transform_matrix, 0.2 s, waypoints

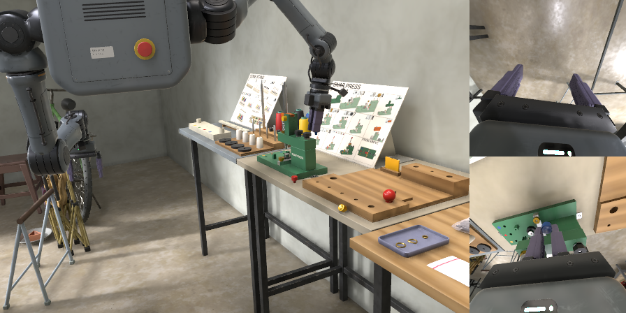R 287 -600 946, 0 18 -98, -99 -15 -3, 18. L 469 220 821, 0 0 -100, 0 100 0, 94. Base. Camera -1126 -71 1268, 95 -16 -26, -19 -98 -7
right matrix: 0.153 -0.988 -0.001 0.287 -0.972 -0.151 0.177 -0.600 -0.175 -0.026 -0.984 0.946; gripper: 0.018
left matrix: -1.000 0.000 0.000 0.469 0.000 1.000 0.001 0.220 0.000 0.001 -1.000 0.821; gripper: 0.094
base: 0.000 0.000 0.000

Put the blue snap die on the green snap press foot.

right matrix: 0.415 -0.908 -0.052 0.343 -0.896 -0.418 0.151 -0.590 -0.159 -0.016 -0.987 0.932; gripper: 0.000
left matrix: -1.000 0.000 0.000 0.469 0.000 1.000 0.000 0.220 0.000 0.000 -1.000 0.821
